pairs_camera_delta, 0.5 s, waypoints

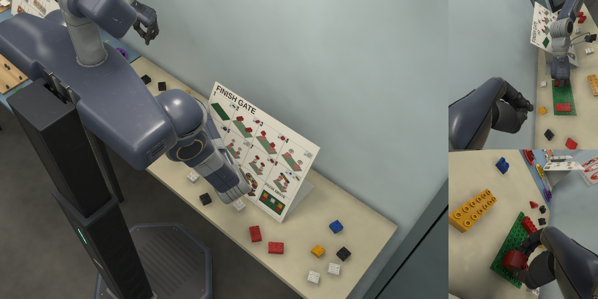R -131 -99 1681, 23 35 91, -74 -54 40, 25, tips 14 27 124, 24 67 125, 6 67 125, -10 43 56, -22 42 51. L -267 -383 1559, 1 60 80, -98 -17 14, 0, tips 14 -49 118, 26 -50 126, 4 -49 124, -10 -42 60, -21 -41 54. Base. Camera 1328, -1 -60 -80

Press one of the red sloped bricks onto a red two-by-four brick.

R: position x=+0 y=-4 z=-4 rotation rx=-0.6 ry=+0.0 rz=-0.6 grip=-15 thumb thumb_x=+5 thumb_y=+32 thumb_z=-12 index index_x=-2 index_y=-16 index_z=-5 middle middle_x=+0 middle_y=-15 middle_z=-6 ring ring_x=+0 ring_y=+0 ring_z=+0 little little_x=+0 little_y=+0 little_z=+0 | L: position x=+0 y=-1 z=+1 rotation rx=+0.2 ry=-0.3 rz=+0.0 thumb thumb_x=-5 thumb_y=+8 thumb_z=+2 index index_x=+0 index_y=-1 index_z=+0 middle middle_x=+0 middle_y=-4 middle_z=+2 ring ring_x=+0 ring_y=+0 ring_z=-1 little little_x=+0 little_y=+0 little_z=+0 | base forward=+0 left=+0 turn_left=+0.0
